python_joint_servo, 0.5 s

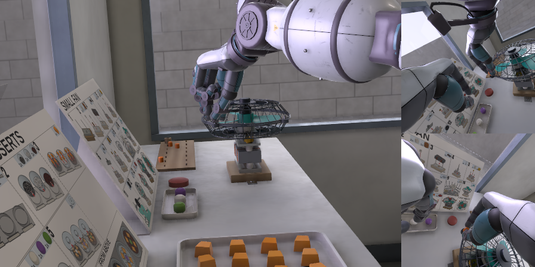R joints 143 25 -97 109 70 -98 109, 739 12 180, 0 0 -100, 88 -48 0, 0, tips 21 44 154, 24 74 155, 9 54 85. L joints 133 64 -89 116 89 -38 8, 743 144 206, 24 -26 -94, -62 70 -35, 0, tips 21 -44 153, 24 -72 155, 8 -54 93. Torso joints 278. Base. Camera 707 1263 386, 5 -98 -20, -100 -4 -5
right.servo_j([2.495, 0.440, -1.695, 1.895, 1.214, -1.715, 1.903])
right.gripper.move(0.000)
right.move_thumb(0.021, 0.044, 0.154)
right.move_index(0.024, 0.074, 0.155)
right.move_middle(0.009, 0.054, 0.085)
left.servo_j([2.323, 1.113, -1.558, 2.032, 1.555, -0.657, 0.131])
left.gripper.move(0.000)
left.move_thumb(0.021, -0.044, 0.153)
left.move_index(0.024, -0.072, 0.155)
left.move_middle(0.008, -0.054, 0.093)
torso.move(0.278)
base.move(0.000, 0.000, 0.000)

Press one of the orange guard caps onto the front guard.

right.servo_j([2.493, 0.440, -1.696, 1.896, 1.212, -1.714, 1.905])
right.move_thumb(0.021, 0.045, 0.153)
right.move_index(0.024, 0.072, 0.155)
